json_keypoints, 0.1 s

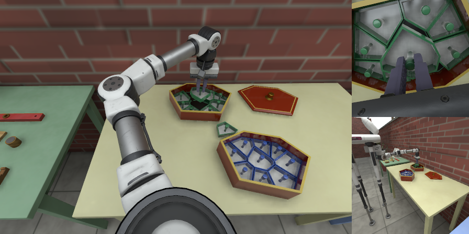R 808 -113 118, -1 0 -100, 3 100 0, 14. Base. Head 0 50. Camera 247 0 585, 65 0 -76, 0 -100 0
{"arm": {"points": [809.1, -112.9, 238.0, 807.7, -129.5, 118.0, 808.7, -95.8, 118.1]}, "base": [0.0, 0.0, 0.000], "head": [0.001, 0.869]}

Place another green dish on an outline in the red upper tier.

{"arm": {"points": [810.3, -114.5, 220.9, 809.1, -124.3, 100.9, 809.7, -104.3, 100.9]}, "base": [-0.1, -0.2, 0.000]}
